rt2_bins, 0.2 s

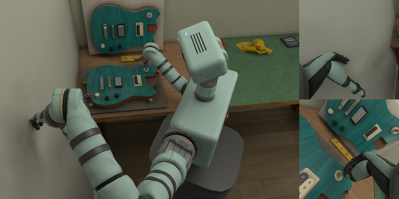R 409 -467 90, 0 -1 -100, 51 -86 1, 1, tips 13 32 104, 18 44 105, 3 47 106. L 347 344 544, 0 0 -100, -100 0 0, 81, tips 13 10 103, 18 -89 104, 4 -90 105. Base. Camera -67 665 1223, 24 -60 -76, -92 -39 2

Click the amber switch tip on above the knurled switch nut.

0 128 128 128 129 128 127 255 128 128 128 128 128 128 128 128 128 128 128 128 128 128 128 0 128 128 128 128 128 128 128 128 128 128 128 128
